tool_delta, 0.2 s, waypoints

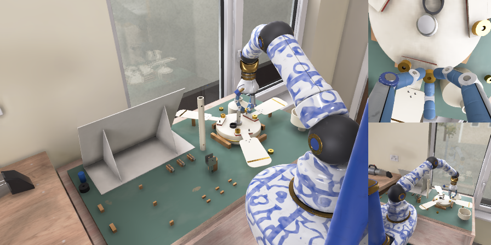R 237 619 1102, 0 100 0, -36 0 93, 16, tips 0 -16 145, 13 8 145, -14 8 145. Base. Camera 733, -4 52 85, 100 8 0

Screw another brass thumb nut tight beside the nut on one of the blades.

R500500504500500500485t500508497i489495495m512494494 B500500500
